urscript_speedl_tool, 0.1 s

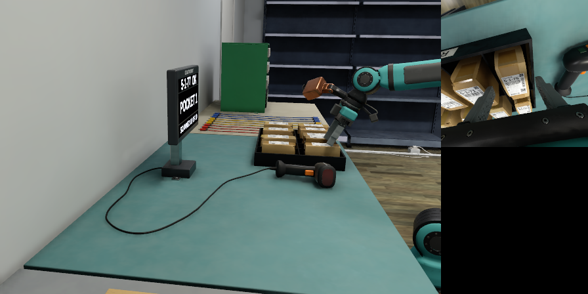R 377 301 1267, -45 89 6, -14 0 -99, 75. Camera 1219, 0 26 97, 100 -2 0

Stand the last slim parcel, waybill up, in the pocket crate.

speedl(in_tool([-0.077, -0.106, -0.193, 0.00, 0.00, 0.00]), a=5)
rq_move(22)
